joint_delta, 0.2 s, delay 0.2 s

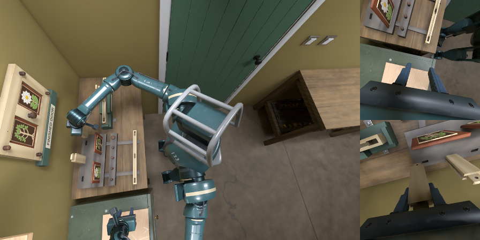R joints 94 33 -94 80 -103 75 -128, 617 -177 197, 37 -2 -93, 4 100 0, 45. L joints 107 77 -103 119 -69 78 -50, 370 269 214, -1 -35 -94, -100 1 1, 44. Torso joints 443. Base. Camera 208 142 1132, -17 -32 -93, -98 14 13

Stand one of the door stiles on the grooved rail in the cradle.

R544669520674526546483487 L500500500501500500501500 B500500500
